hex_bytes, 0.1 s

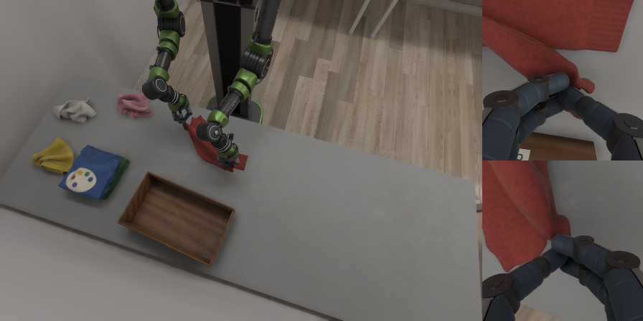R -276 962 558, -4 99 -14, -93 -9 -34, 0, tips 0 -4 144, 12 -1 144, -12 3 147. L -52 962 332, -3 99 -12, 97 0 -26, 0, tips 0 5 144, 12 -3 147, -12 -4 146. Base. Camera 1835, 1 94 34, 100 -1 0

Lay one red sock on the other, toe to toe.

7EC7C78368267EE803FFF800800800800800800800800800839823838800800800FFF800800800800800800800800800800800800
